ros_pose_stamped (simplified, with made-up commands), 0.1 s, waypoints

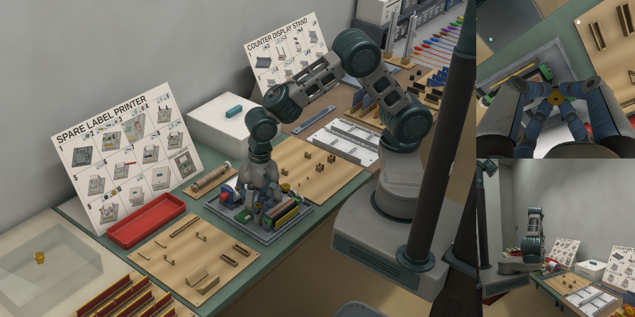R 387 186 73, 0 -1 -100, 97 23 0, 19, tips 0 -20 156, 20 0 156, 0 19 156, -18 0 156. Base. Camera -375 1217 1130, 51 -64 -58, -77 -64 2
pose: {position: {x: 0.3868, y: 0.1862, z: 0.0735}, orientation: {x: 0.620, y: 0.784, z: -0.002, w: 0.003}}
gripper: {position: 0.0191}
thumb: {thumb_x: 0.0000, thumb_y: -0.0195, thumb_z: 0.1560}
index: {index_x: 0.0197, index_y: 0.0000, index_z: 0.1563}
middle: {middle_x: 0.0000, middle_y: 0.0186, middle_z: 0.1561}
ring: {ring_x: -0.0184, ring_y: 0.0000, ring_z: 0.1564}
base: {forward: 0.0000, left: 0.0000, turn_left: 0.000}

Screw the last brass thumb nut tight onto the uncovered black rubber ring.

pose: {position: {x: 0.3851, y: 0.1870, z: 0.0753}, orientation: {x: 0.839, y: 0.544, z: -0.002, w: 0.001}}
gripper: {position: 0.0053}
thumb: {thumb_x: 0.0000, thumb_y: 0.0000, thumb_z: 0.1453}
index: {index_x: -0.0090, index_y: 0.0000, index_z: 0.1384}
middle: {middle_x: 0.0000, middle_y: -0.0094, middle_z: 0.1382}
ring: {ring_x: 0.0113, ring_y: 0.0000, ring_z: 0.1375}
base: {forward: 0.0004, left: 0.0000, turn_left: 0.000}
